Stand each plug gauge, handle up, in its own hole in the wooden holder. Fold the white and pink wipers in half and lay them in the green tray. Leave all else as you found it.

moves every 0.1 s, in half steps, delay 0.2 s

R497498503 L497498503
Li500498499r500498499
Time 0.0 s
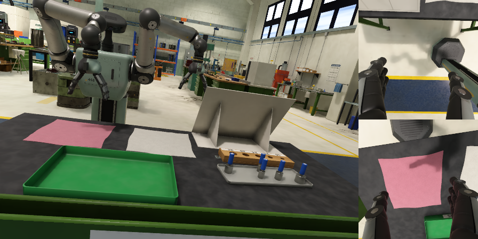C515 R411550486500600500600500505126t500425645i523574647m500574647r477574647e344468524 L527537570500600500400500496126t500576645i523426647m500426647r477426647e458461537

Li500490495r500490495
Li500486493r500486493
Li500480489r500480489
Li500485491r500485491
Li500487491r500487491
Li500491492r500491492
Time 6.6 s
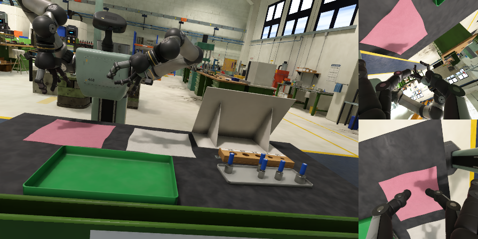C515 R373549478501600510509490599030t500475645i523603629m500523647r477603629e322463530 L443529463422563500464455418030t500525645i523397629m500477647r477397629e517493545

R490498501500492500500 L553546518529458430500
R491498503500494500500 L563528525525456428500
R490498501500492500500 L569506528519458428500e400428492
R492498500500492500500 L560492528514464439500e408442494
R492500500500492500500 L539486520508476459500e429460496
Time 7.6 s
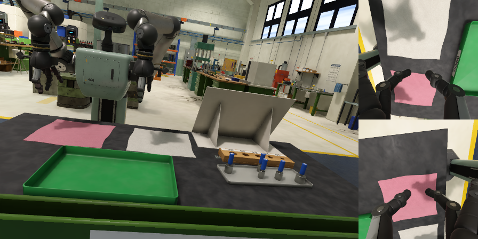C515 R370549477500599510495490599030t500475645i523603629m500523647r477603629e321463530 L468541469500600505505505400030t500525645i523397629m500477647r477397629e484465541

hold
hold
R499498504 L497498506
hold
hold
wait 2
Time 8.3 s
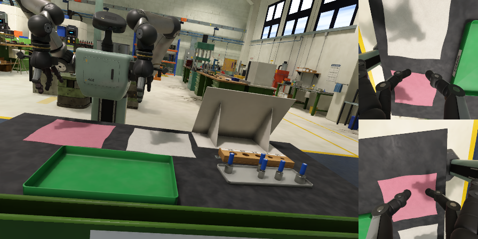C515 R370549477500599510495490599030t500475645i523603629m500523647r477603629e321463530 L467542470500600505505505400030t500525645i523397629m500477647r477397629e484465541

B501504500
B503511501
B506520501
B508527502
B510533502
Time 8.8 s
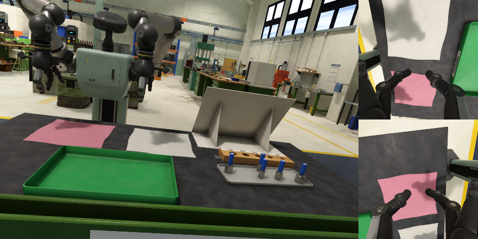C515 R372549477500599510495490599030t500475645i523603629m500523647r477603629e323463530 L470541469500600505505505400030t500525645i523397629m500477647r477397629e486465540

B512540503
B514546503
B516551503
R503498503 B517555504
B518560504
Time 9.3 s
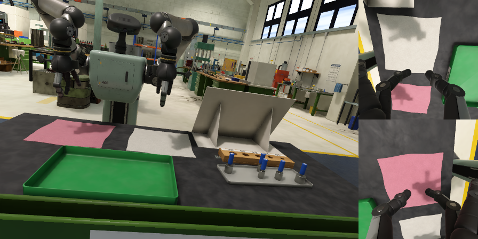C515 R395549471500599510494490599030t500475645i523603629m500523647r477603629e343463524 L493541465500600505506505400030t500525645i523397629m500477647r477397629e506465536

B519564504
B519566504
B520566505
B520568505
B520568504
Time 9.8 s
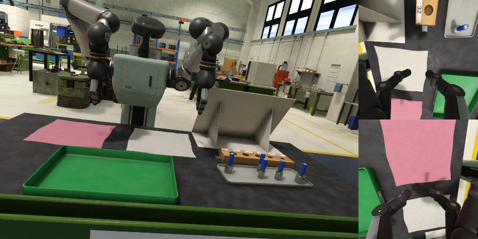C515 R432549463499599510492490599030t500475645i523603629m500523647r477603629e378463515 L530542458500600505508505400030t500525645i523397629m500477647r477397629e541465530

B520566504
B520565505
B519563504
B517559504
B516555504
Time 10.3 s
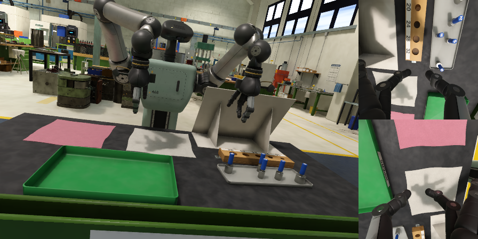C515 R472549454499599510491490599030t500475645i523603629m500523647r477603629e417462506 L570542451500600505509505401030t500525645i523397629m500477647r477397629e580465523

B515549503
B514544503
B512538503
B510532502
B507525501
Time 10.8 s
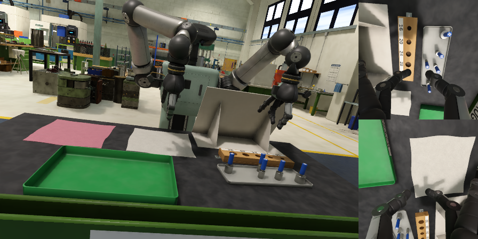C515 R501549449499599510489490599030t500475645i523603629m500523647r477603629e447462499 L600542447499600505511505401030t500525645i523397629m500477647r477397629e610465519

B505517501
L493496504 B503510501
hold
hold
hold
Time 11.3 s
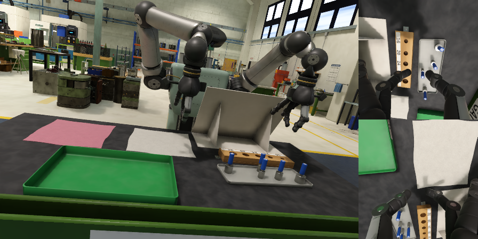C515 R513549447499599510489490599030t500475645i523603629m500523647r477603629e460462497 L611541445499600505511505401030t500525645i523397629m500477647r477397629e623465517

hold
hold
hold
hold
hold
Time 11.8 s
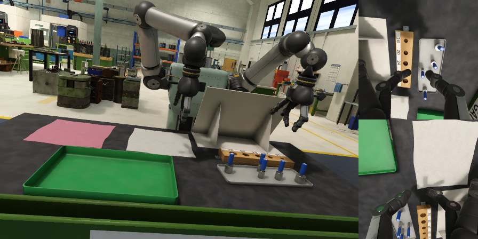C515 R512549447499599510489490599030t500475645i523603629m500523647r477603629e460462496 L610542445500600505511505401030t500525645i523397629m500477647r477397629e623465517

L489504500500512500500
L479512495500526500500
L469520491500540500500
L461526488500550500500
L456528487499554501500
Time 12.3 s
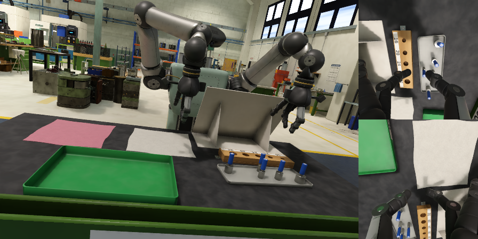C515 R512549447499599510489490599030t500475645i523603629m500523647r477603629e460462496 L607544444500600505498505400030t500525645i523397629m500477647r477397629e622465516

L455528488499556501500
L455528488499556501500e479514473
L455530488500556500500e481518471
L458536488500554500500e482520470
L462540490499548501500e491526470
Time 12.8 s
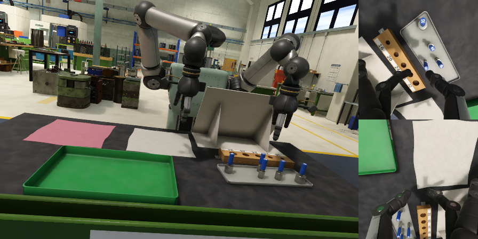C515 R512549447499599510489490599030t500475645i523603629m500523647r477603629e460462496 L596552440503600505448505415030t500525645i523397629m500477647r477397629e616467511

L477544494499530501500e500528475
L490540498499514501500e506522480
L497524503
L500508503
hold
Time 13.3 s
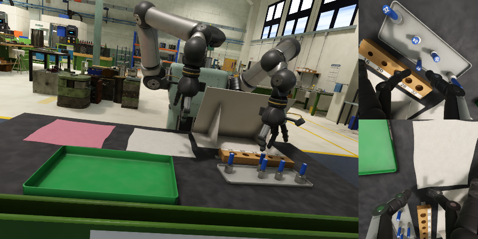C515 R512549446499599510489490599030t500475645i523603629m500523647r477603629e460462497 L589563437504600504425505434030t500525645i523397629m500477647r477397629e615472505

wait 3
L501496501
hold
hold
L500498503
hold
